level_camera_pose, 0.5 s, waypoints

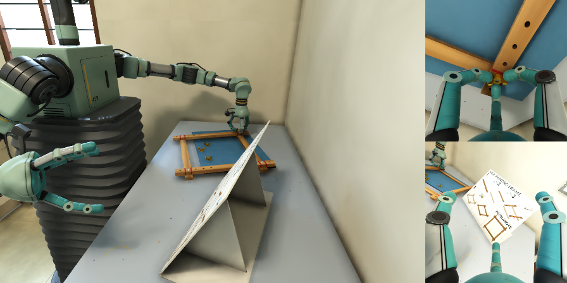R -245 256 427, 91 7 41, 41 4 -91, 142, tips 0 -82 147, 71 41 147, -71 41 147. L 150 462 1175, 0 100 0, -90 0 43, 20, tips 0 22 133, 14 -8 133, -13 -8 133. Base. Camera 500, 1 41 91, 100 -1 0
R439564357591507541541504409142t500500500i500500500m500500500 L537615544500600500410500543020t500500500i500500500m500500500 B500500500

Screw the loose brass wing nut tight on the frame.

L537616544499600500410500544000t500484491i479512483m521512482
